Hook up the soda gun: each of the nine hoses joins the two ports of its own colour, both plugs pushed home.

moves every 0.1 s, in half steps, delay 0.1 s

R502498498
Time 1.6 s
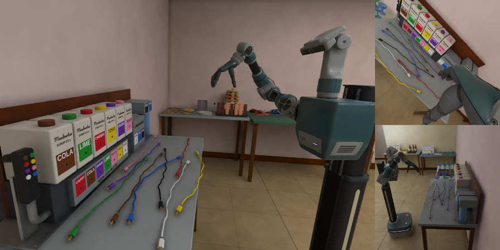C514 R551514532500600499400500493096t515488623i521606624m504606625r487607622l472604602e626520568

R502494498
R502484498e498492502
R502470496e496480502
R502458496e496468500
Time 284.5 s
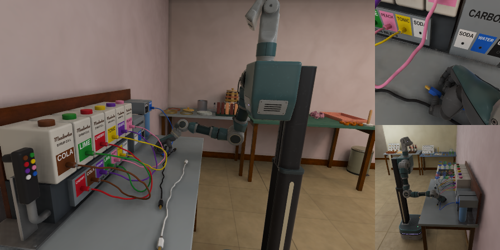C514 R467620533491589454402500519017t517525607i517569607m507543575r490540566l479539560e575585535

hold
R501502497
hold
hold
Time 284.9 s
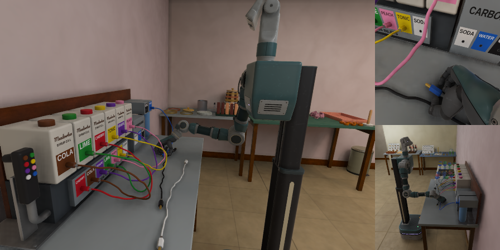C514 R467621533491589454402500519017t518525606i517569607m507543575r490540566l479539560e575585535

R504502499500512500500t500504500i500497501
R504504500500522500500t500505500i500496501
R504504499501516502500i501495500
Ri501495500
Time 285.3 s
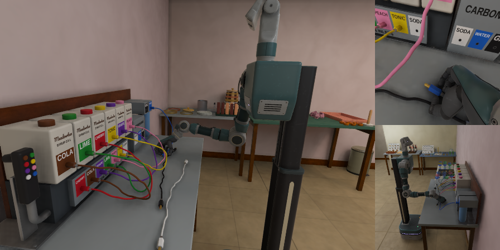C514 R467621534487589455404500528013t517527606i517566608m507543575r490540566l479539560e577586531

Rt500503500i501495500
Rt500503500i500495500
Rt499498500i500495500
Ri500495500
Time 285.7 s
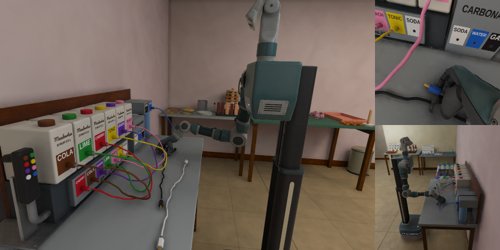C514 R467621534486589456404500529009t518528607i518560608m507543575r490540566l479539560e577586531

Ri501495500
Ri501495500
Ri500499499
Rt500509497i501493495m500500498r500500498l500500499
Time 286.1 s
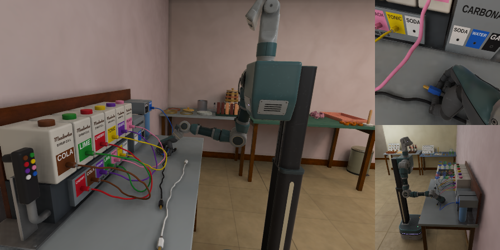C514 R467621534486589456404500529008t517526606i519555609m507543575r490540566l479539560e577586531

Rt501517494i503486490m500500497r500500497l500500497
Rt502522490i504482487m500500497l501500497
Rt502520490i504481487m500500497r500500497
Rt502520490i505479486m500500497r500500497l501501497
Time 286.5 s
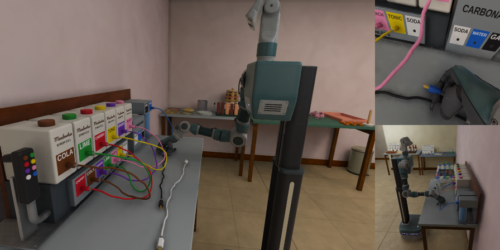C514 R467621534486589456404500529003t518532606i519556608m507543571r490540563l479539557e577586531

Rt502519489m500500497
Rt501520488i505478484m500500497r500500497l500500498
R501502497i505477484m500500497r500500497l500500498
R501490497
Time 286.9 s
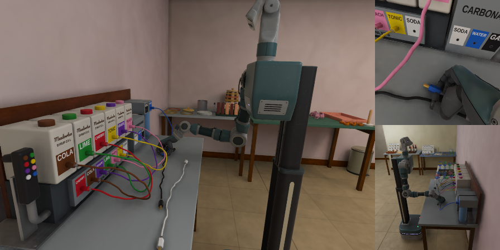C514 R467621534486589456404499529002t519532607i518556609m507544567r491540560l479540554e577586531

R501474497499502498500m500500497r500501497l500501498
R496452501500506500500
R494438507500512500500
R490446512499522498500t502520487i506476482m500501498r499501499l500501499e479504484
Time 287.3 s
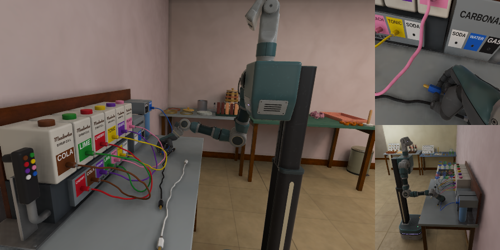C514 R467614534485588456405500532002t518533607i518557610m507544565r491541557l479540552e576586532

R483462517497532497500e474506471
R479470517497536497500
R479472519497538497500i506476482r500502499e474500488
R480470521499538496500e475496503
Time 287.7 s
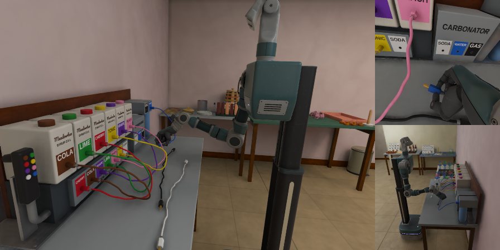C514 R461605539476588459418504556003t518533607i518556610m507545563r490542556l478541551e571587526

R480470521499536496500e470496499
R479470519499536496500e469494503
R479472517499538496500e467492504
R479472519497538497500e464492501
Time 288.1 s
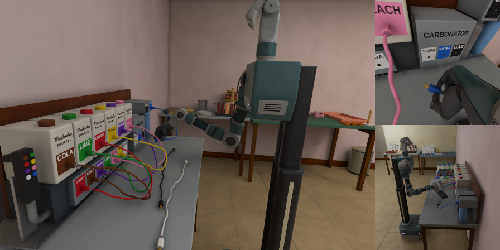C514 R456599544468588466437507577003t518533607i518556610m507545563r490543556l478541551e564585527

R480478521497536497500e464490507
R484490525499536496500e469490503
R488502530499536496500e474490506
R490510530497536497500e476490511
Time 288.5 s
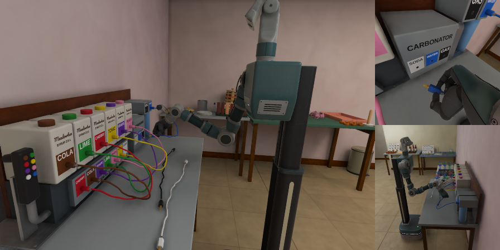C514 R452597550461588473460510591003t518533607i518556610m507545563r490543556l478541551e557583527

R489512532499538496500e474492504
R489512532499538496500
R488514530499536496500e468488500
R484516532499536496500e466482513
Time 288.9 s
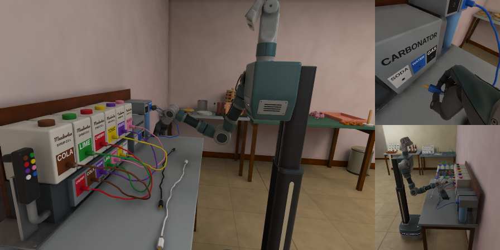C514 R449599557458589482484513598003t518533607i518556610m507545563r490543556l478541551e551581527

R477516535499536498500e458478508
R463522527497526499500
R451526517497514499500
R455520511500508500500
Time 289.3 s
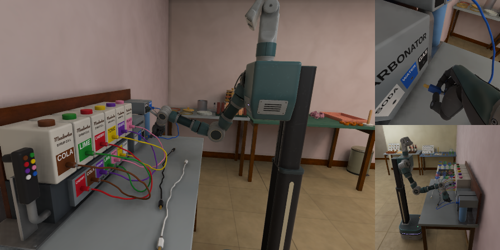C514 R441605565456589490507515599003t518533607i518556610m507545563r490543556l478541551e541576528

R471512507e469480510
R488504502e486488514
hold
R501498497500500500500
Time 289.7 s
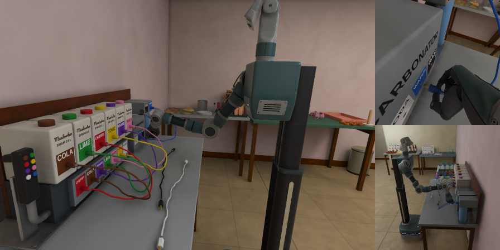C514 R436607566456589491509514599003t518533607i518556610m507545563r490543556l478541551e537574529

hold
hold
hold
R501496497
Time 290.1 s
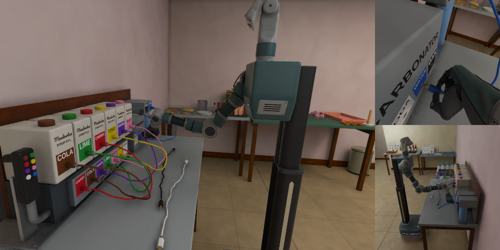C514 R436607566456589491509514599003t518533607i518556610m507545563r490543556l478541551e537574529

R497494497
R492494497
R490496497
R491496499
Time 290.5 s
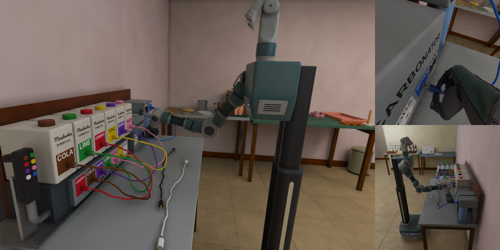C514 R434607566456589491509514599003t518533607i518556610m507545563r490543556l478541551e535572529

R491496499501502504500
R491496499501502508500
R491496499502500510500
R489496498502500510500
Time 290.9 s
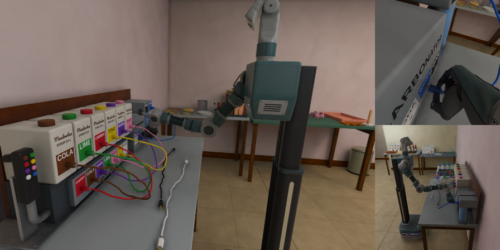C514 R433606566452587492509514599003t518533607i518557610m507545563r490543556l478541551e535572529

R489498498501502508500
R492496497
hold
hold
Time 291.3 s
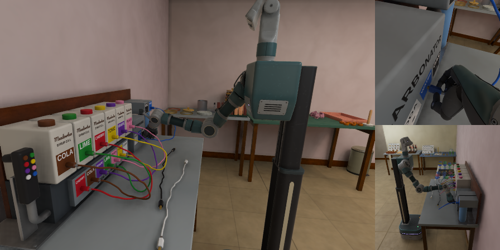C514 R432607566450586493510514598003t517533607i518557610m507545563r490543556l478541551e535573528

R488494496
R483494496501498504500
R479492495e488490509
R477494496501500504500e485486512
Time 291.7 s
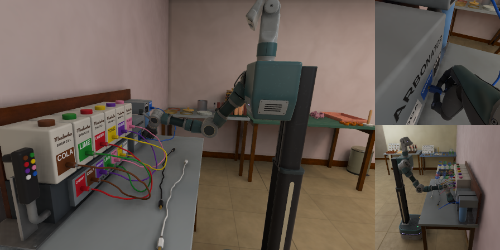C514 R431607566449586493510514599002t516533607i518557610m507545563r490543556l478541551e535572529

R473494496e484482513
R471494496e483482511
Re483486506
R479496495
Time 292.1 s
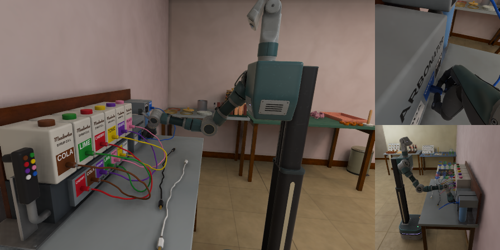C514 R430606566448585494511514599002t515533606i518557610m507545563r490543556l478541551e534571531

hold
hold
R492496497t504517490i505478485m500500501r500500501
R506496498t503508495i502491492m500499505r500499502l500499501
